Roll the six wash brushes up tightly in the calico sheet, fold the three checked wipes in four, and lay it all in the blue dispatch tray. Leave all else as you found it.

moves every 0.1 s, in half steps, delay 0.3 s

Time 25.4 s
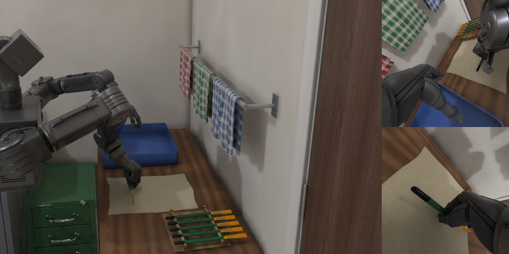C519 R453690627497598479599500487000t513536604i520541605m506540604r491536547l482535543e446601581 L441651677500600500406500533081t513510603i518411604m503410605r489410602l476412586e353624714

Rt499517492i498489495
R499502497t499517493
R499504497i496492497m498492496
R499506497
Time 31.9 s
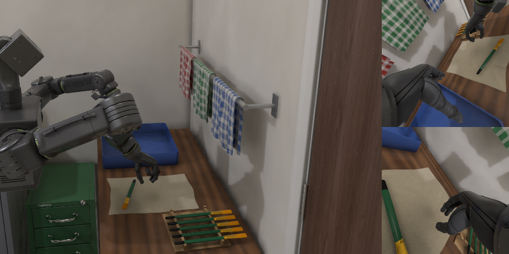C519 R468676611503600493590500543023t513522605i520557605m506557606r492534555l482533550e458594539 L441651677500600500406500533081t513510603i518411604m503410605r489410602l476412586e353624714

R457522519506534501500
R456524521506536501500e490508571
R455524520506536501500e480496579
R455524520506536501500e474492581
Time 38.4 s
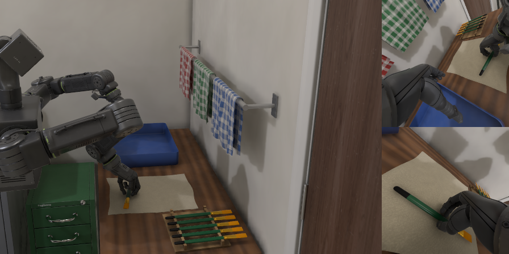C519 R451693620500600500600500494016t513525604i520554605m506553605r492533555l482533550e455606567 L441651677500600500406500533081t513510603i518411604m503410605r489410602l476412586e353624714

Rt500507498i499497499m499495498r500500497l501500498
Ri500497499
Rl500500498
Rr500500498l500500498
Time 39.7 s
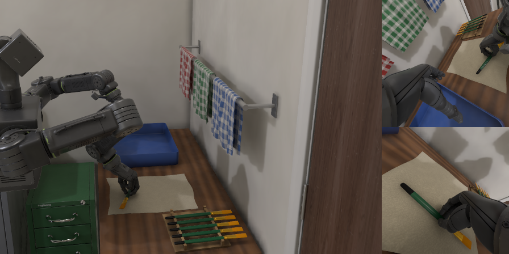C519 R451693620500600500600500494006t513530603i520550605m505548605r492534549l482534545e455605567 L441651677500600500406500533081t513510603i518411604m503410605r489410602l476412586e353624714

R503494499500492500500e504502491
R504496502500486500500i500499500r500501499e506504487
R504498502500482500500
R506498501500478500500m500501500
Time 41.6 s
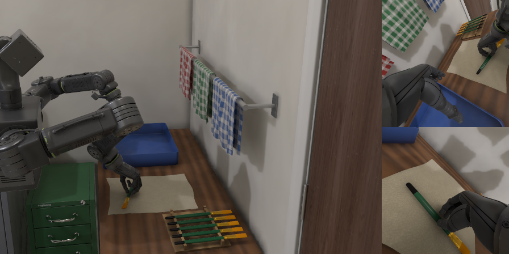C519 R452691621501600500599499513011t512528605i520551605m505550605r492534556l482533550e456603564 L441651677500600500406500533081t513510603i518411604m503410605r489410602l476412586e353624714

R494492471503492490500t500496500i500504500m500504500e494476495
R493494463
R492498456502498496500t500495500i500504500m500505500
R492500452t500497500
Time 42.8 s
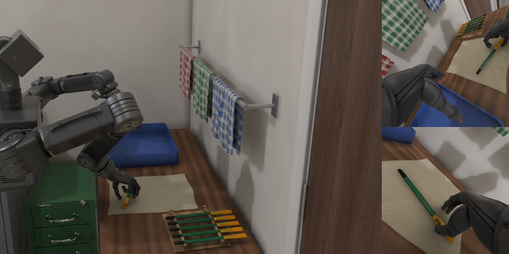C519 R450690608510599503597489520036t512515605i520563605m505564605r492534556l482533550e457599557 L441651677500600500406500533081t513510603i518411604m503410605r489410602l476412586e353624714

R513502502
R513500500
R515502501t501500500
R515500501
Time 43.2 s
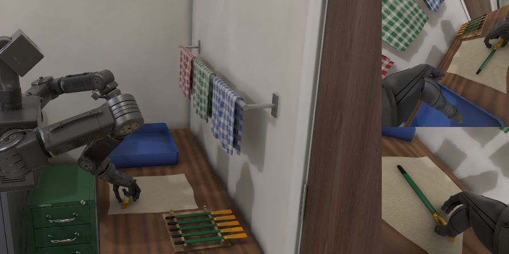C519 R451692607510599503597489520036t512515605i520563605m505564605r492534556l482533550e457600558 L441651677500600500406500533081t513510603i518411604m503410605r489410602l476412586e353624714

R515500501t501501500
R515500501
R514500502
R513500502
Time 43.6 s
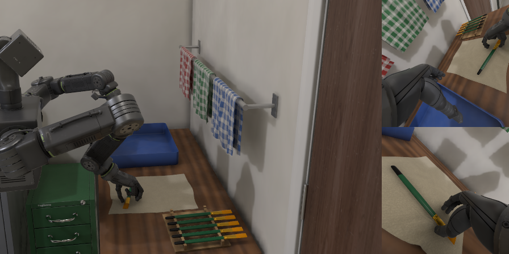C519 R453692608510599502597490520037t512514605i520563605m505564605r492534556l482533550e457600557 L441651677500600500406500533081t513510603i518411604m503410605r489410602l476412586e353624714

hold
R505502498
hold
hold
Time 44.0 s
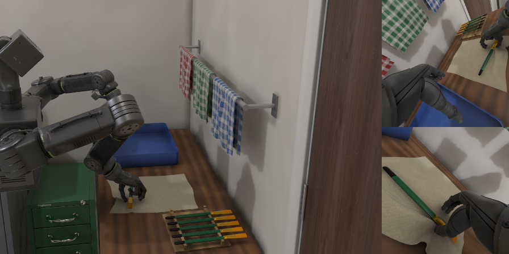C519 R456692609510599502597490520037t513515605i520563605m505564605r492534556l482533550e457600556 L441651677500600500406500533081t513510603i518411604m503410605r489410602l476412586e353624714

Rt500502499
hold
hold
hold
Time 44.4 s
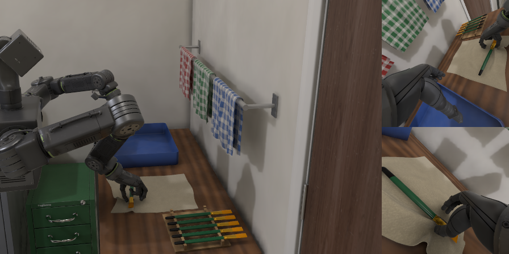C519 R457692609510599502597490520037t513515605i520563605m505564605r492534556l482533550e457600555 L441651677500600500406500533081t513510603i518411604m503410605r489410602l476412586e353624714

R496500498
Rt499500501
R495500497
R491500496t500499501
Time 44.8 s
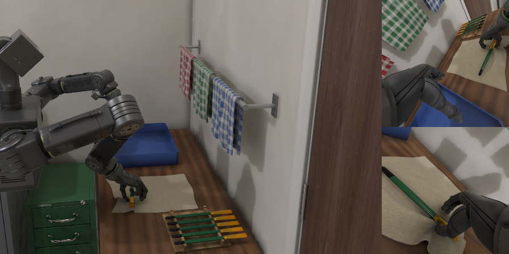C519 R457693609510599502597490520035t513516604i520563605m505564605r492534556l482533550e457600555 L441651677500600500406500533081t513510603i518411604m503410605r489410602l476412586e353624714

R488500497t500498501
R487500496t500497500
R485500495t500496500
R485500495t500496500e497498510
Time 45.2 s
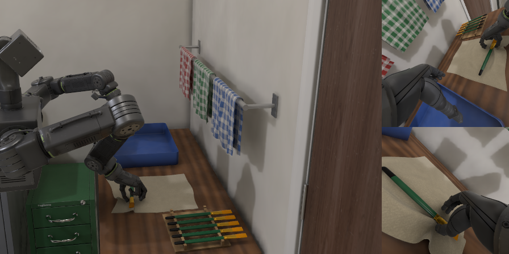C519 R456692608510599503597490520033t513518604i520563605m505564605r492534556l482533550e457600556 L441651677500600500406500533081t513510603i518411604m503410605r489410602l476412586e353624714

R485500495t500496500
R485502495
R485502495498500499500
R487502496
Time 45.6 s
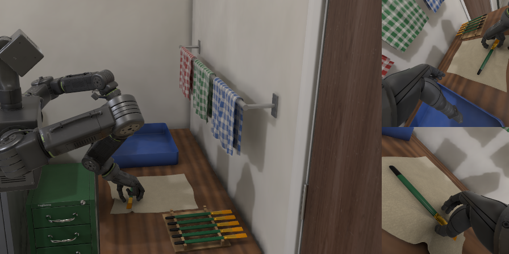C519 R454692608510599503597490520036t513516604i520563605m505564605r492534556l482533550e457600556 L441651677500600500406500533081t513510603i518411604m503410605r489410602l476412586e353624714

R490500497t500497501
hold
R495500497
hold
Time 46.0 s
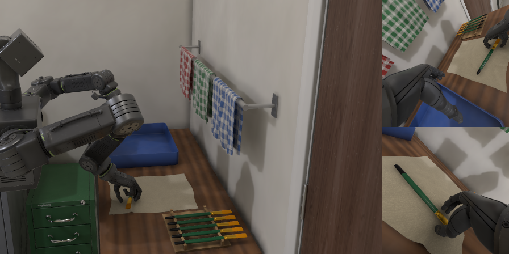C519 R452692608510599502597489520036t513516604i520563605m505564605r492534556l482533550e457600558 L441651677500600500406500533081t513510603i518411604m503410605r489410602l476412586e353624714

hold
hold
hold
hold
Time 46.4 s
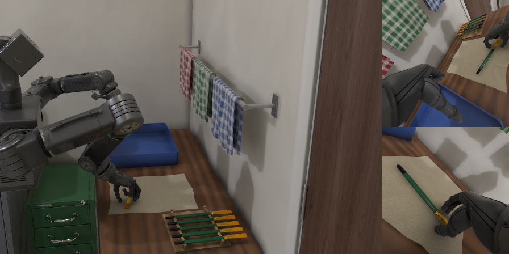C519 R451692607510599502597490520036t512515605i520563605m505564605r492534556l482533550e457600558 L441651677500600500406500533081t513510603i518411604m503410605r489410602l476412586e353624714

hold
R499500497
R499498497
R499498497502500501500t500497500
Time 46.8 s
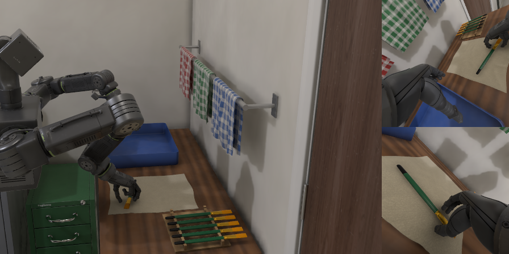C519 R451692607510599502597490520036t512515605i520563605m505564605r492534556l482533550e457600558 L441651677500600500406500533081t513510603i518411604m503410605r489410602l476412586e353624714

R501498498
R503498499
R504498500t500501500
R506498501t500502500
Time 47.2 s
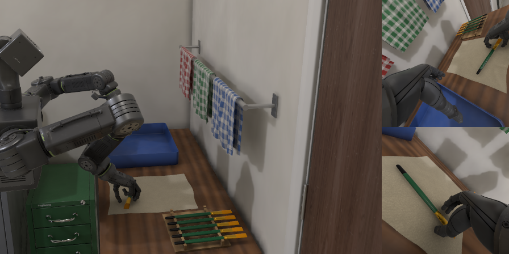C519 R451692607510599502597490520038t512513605i520563605m505564605r492534556l482533550e457600558 L441651677500600500406500533081t513510603i518411604m503410605r489410602l476412586e353624714

R511498501
R513498502
R515498501
R513498502
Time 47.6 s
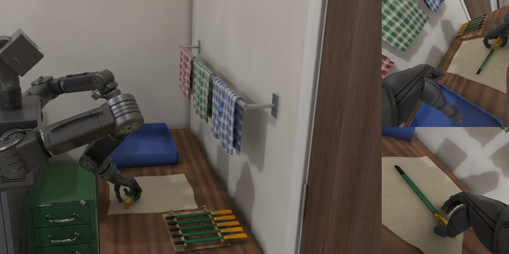C519 R452692608510599502597490520037t512514605i520563605m505564605r492534556l482533550e457600557 L441651677500600500406500533081t513510603i518411604m503410605r489410602l476412586e353624714

R513500502
R513500502
R513500500
R512498499e498496499
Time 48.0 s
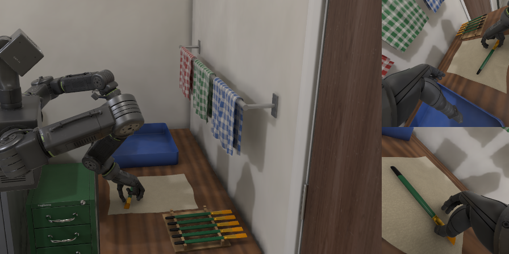C519 R454692608510599502597490520037t512514605i520563605m505564605r492534556l482533550e457599556 L441651677500600500406500533081t513510603i518411604m503410605r489410602l476412586e353624714

R509498500
hold
R503500499
hold
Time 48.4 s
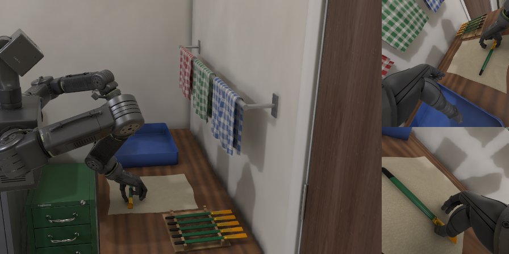C519 R457692609510599502597490520037t512514605i520563605m505564605r492534556l482533550e457599555 L441651677500600500406500533081t513510603i518411604m503410605r489410602l476412586e353624714

hold
R499498497
hold
hold
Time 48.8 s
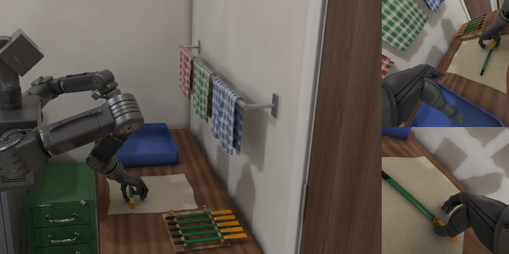C519 R457692609510599502597490520037t512514605i520563605m505564605r492534556l482533550e457599556 L441651677500600500406500533081t513510603i518411604m503410605r489410602l476412586e353624714

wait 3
R501500498
R503498499501500498500
R503496499
R501492498
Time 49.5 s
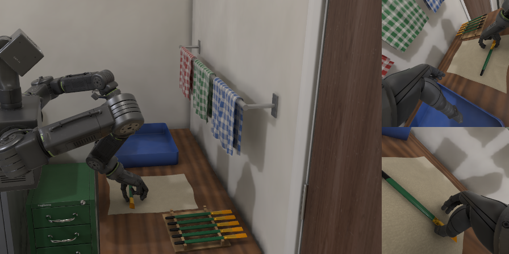C519 R457692609510599502597490520037t512514605i520563605m505564605r492534556l482533550e457599555 L441651677500600500406500533081t513510603i518411604m503410605r489410602l476412586e353624714

R496484498
R495478497
R495474497
R495472497
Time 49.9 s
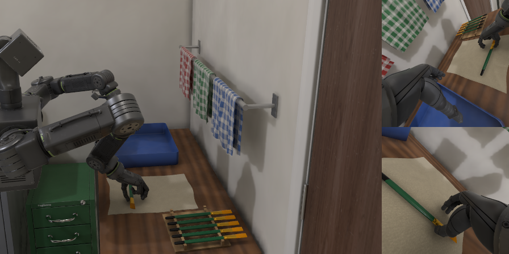C519 R458691609511599502597489520037t512514605i520563605m505564605r492534556l482533550e457599555 L441651677500600500406500533081t513510603i518411604m503410605r489410602l476412586e353624714

R495476497
R496482498
hold
hold
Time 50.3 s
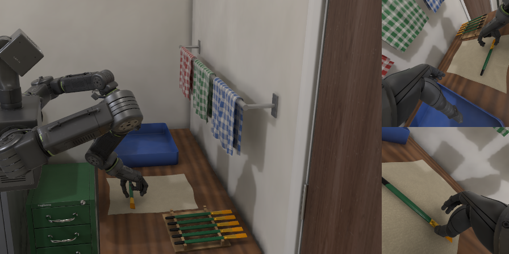C519 R457687609511599503597489520037t512514605i520563605m505564605r492534556l482533550e457596554 L441651677500600500406500533081t513510603i518411604m503410605r489410602l476412586e353624714

hold
R503496495500496500500
R509494491499490502500t500501500m500499500
R519488485498482504500t500506499i499498500m500497499r500500499e505492453
R529482481497474505500t500503500i500498500m500498500r500499500e509496427
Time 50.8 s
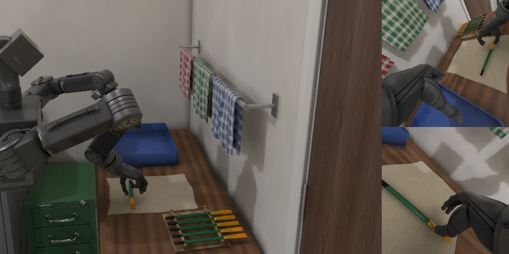C519 R457686609511599502597489520037t512514605i520563605m505564605r492534556l482533550e456595553 L441651677500600500406500533081t513510603i518411604m503410605r489410602l476412586e353624714

R539476474497466507500t500504499m500498499r500500499e507492408
R546472469497460507500t500505499i500497500m500497500r500500498l500500498e503494393
R551470467497456507500t500501500i499500500m501500500r500501500l500499500e499500386
R551470467497454507500t500504500i500498500m500498500r500500499l500500499e494506388
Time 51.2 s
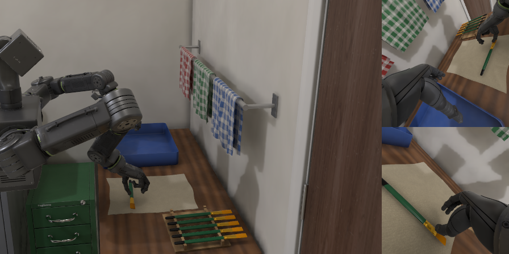C519 R459684607509600502595491528031t513518604i520562605m505561605r492534555l482533550e457594547 L441651677500600500406500533081t513510603i518411604m503410605r489410602l476412586e353624714

R551472469497454507500t500499500m500499500r500500501l500500501e491512398
R549474468497454507500t500501500e488512410
R548478470497454505500t500506499i500497500m500497500r500500499l500500499e488516423
R545482471498454504500t500501500i500499500m500499500r500500501l500500501e487514434
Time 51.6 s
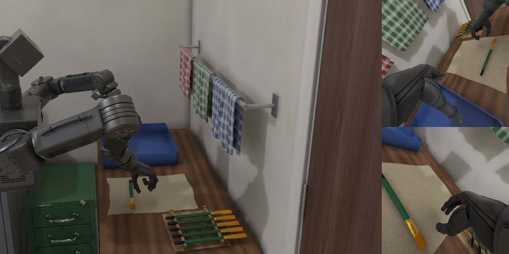C519 R467680603504600501587496550027t513521604i520561605m505560605r492534554l482533549e457593529 L441651677500600500406500533081t513510603i518411604m503410605r489410602l476412586e353624714

R544488472500452500500t500504499i500497499m500497499r500500499l500500499e488516446
R543490472500452500500t500496501i500501500m500501500r500500501l500500501e490516455
R542492473501452498500e493518463
R542494473501454498500i500501501e497526465
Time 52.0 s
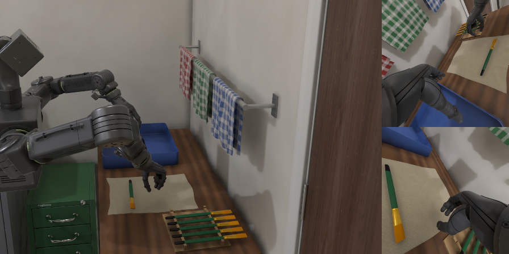C519 R475677598500600499571501571021t513525604i520558605m505557605r492534554l482533549e455595515 L441651677500600500406500533081t513510603i518411604m503410605r489410602l476412586e353624714

R541494475501454498500e502544468
R541494475501454498500e505558467
R542496473500454500500
R543500470500454500500m500499501
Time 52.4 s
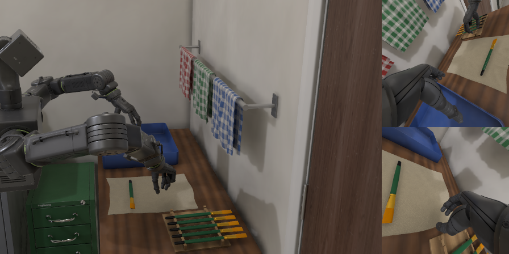C519 R482675594500600499550501587025t513521604i520558605m505558605r492534555l482533550e454598508 L441651677500600500406500533081t513510603i518411604m503410605r489410602l476412586e353624714

R544506468500456500500
R547510467501458498500
R550514466503460499500
R552518465501462498500t500501500i500499500
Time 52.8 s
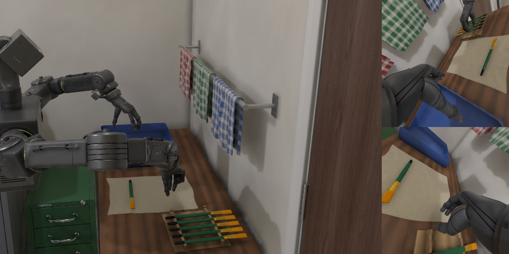C519 R489675590500600499526501596025t513521605i520558606m505558605r492534555l482533550e454607503 L441651676500600500406500533081t513510603i518411604m503410605r489410602l476412586e353624714

R553522463500462500500
R552522465500462500500
R549522468501466498500
R543522472501470498500
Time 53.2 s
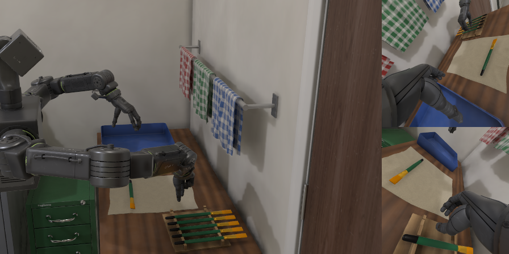C519 R498677584500600500504500600024t513521605i520558606m505557606r492534555l482533550e456616503 L441651676500600500406500533081t513510603i518411604m503410605r489410602l476412586e353624714

R533524478501478498500
R523526484500484500500
R511528490
R505528494e506510516
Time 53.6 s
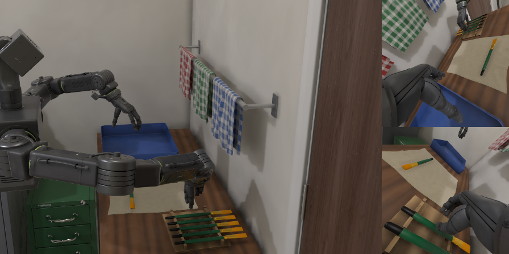C519 R507681579500600500482500598023t513522605i520557606m505557606r492534555l482533550e459624509 L441651676500600500406500533081t513510603i518411604m503410605r489410602l476412586e353624714

R502526496
R501522498
R500516500
R500512500
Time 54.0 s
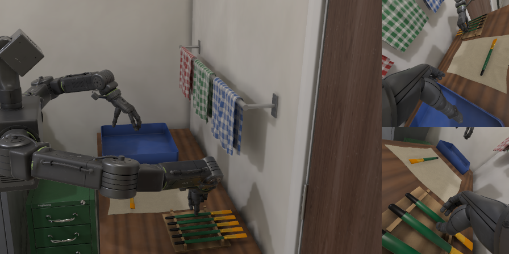C519 R509686577499600500477500597023t513522605i520557606m505557606r492534555l482533550e460626512 L441651676500600500406500533081t513510603i518411604m503410605r489410602l476412586e353624714

hold
hold
hold
hold
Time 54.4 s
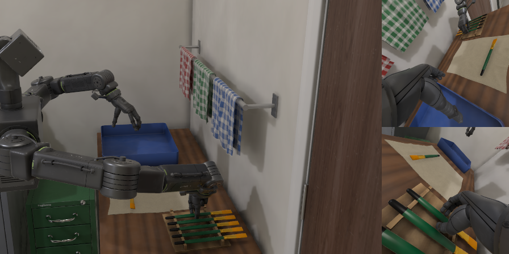C519 R510689577500600500477500597023t513522605i520557606m505557606r492534555l482533550e460627513 L441651676500600500406500533081t513510603i518411604m503410605r489410602l476412586e353624714

Rt500505500i500494500m500494500
hold
Rt500505500i500494500m500494500
Rt500503499i500498499m500498499
Rt500504499i499497499m500498498r500500498l501500498
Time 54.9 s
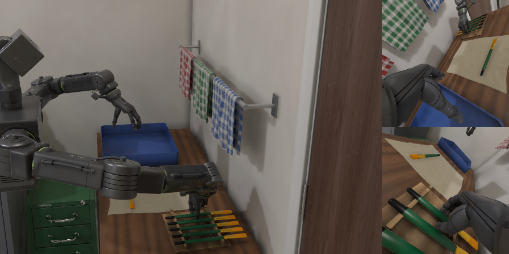C519 R510689577500600500477500597018t513524605i520554606m505554606r492534555l482533550e460628513 L441651676500600500406500533081t513510603i518411604m503410605r489410602l476412586e353624714

Rt500504499i499496499m500497499
Rm500497499r500500497
Rl500500498
Rt500502500
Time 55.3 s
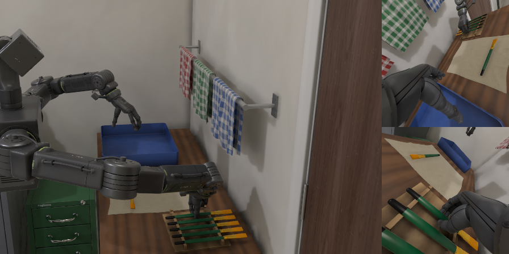C519 R510689577500600500477500597011t513528604i520551605m505551605r492534554l482533549e460628513 L441651677500600500406500533081t513510603i518411604m503410605r489410602l476412586e353624714

Rm500499500r500501499l500501499
Rt500503499r500501499l500501499
Rm500498500
Rt500501500m500499500
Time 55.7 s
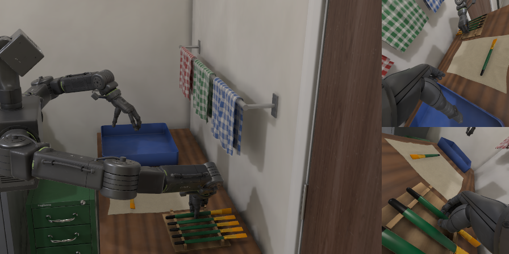C519 R510689577500600500477500597007t513529604i519549605m505549605r492534552l482533547e460628513 L441651676500600500406500533081t513510603i518411604m503410605r489410602l476412586e353624714

R498496499r500500501l500500501
R498494499
R498490499r500500502l500499502
R498484499
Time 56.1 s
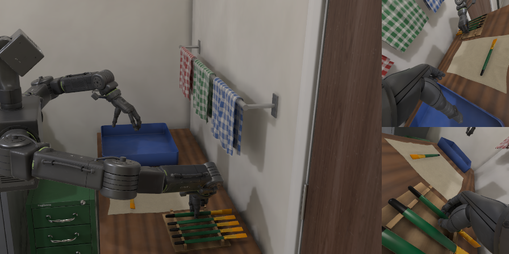C519 R510689577500600500477500597006t513530604i519548605m505549605r492535551l482534546e460628513 L441651676500600500406500533081t513510603i518411604m503410605r489410602l476412586e353624714

R496480498501500498500
R496476498
R495474502501502498500t501500500r500499501
R491472505500506500500i501500500l501500501
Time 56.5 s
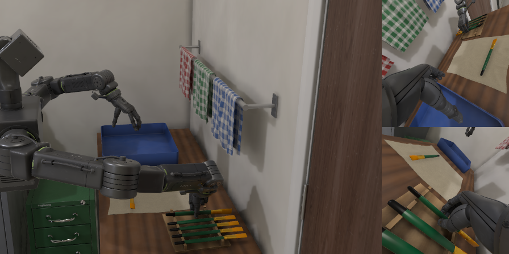C519 R510688577500600500477500597007t513529604i519548605m505549605r492534553l482533548e460627513 L441651676500600500406500533081t513510603i518411604m503410605r489410602l476412586e353624714

R482472509497514501500
R476474513497520501500
R469472518496528500500t499500500
R463472522497532501500i500501500m500501500e489462477
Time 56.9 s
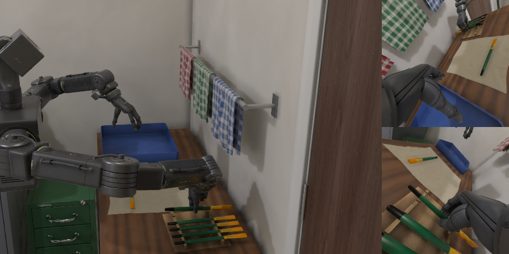C519 R509684578500600500479500598007t513529604i520548605m505548605r492534554l482533549e460625511 L441651676500600500406500533081t513510603i518411604m503410605r489410602l476412586e353624714

R460472523496534498500
R459472525496536500500
R458474527496536500500
R457478530497538501500
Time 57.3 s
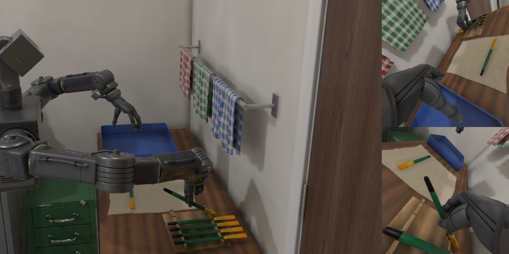C519 R504679581500600497494503600008t513529604i520549605m505549605r492534554l483533549e458620507 L441651676500600500406500533081t513510603i518411604m503410605r489410602l476412586e353624714

R455484534496538503500
R451492537496540503500
R450498540496540505500i500501500m500501500r500500501l500500501
R449502542496542505500e502458532
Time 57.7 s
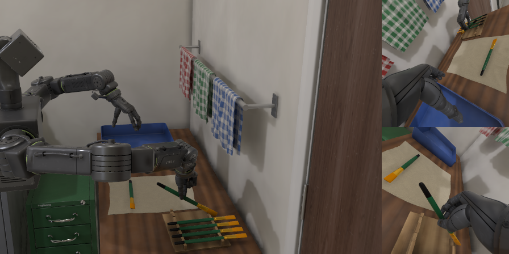C519 R498676585500600495515505599008t512529604i520549605m505550605r492534554l483533549e456613505 L441651676500600500406500533081t513510603i518411604m503410605r489410602l476412586e353624714

R455502538496536503500e505472531
R471502524499524502500
hold
hold
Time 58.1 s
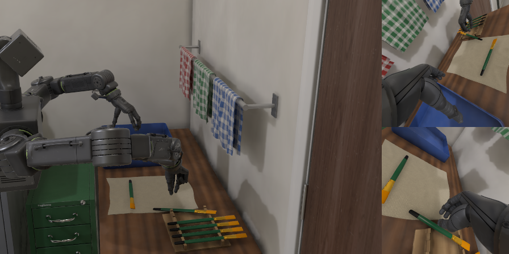C519 R490675592496600492537508593009t512529604i520550605m505550605r492533555l482533550e456605508 L441651677500600500406500533081t513510603i518411604m503410605r489410602l476412586e353624714

hold
hold
R502500496
R504504495501498498500t500497500i500502500m500502500
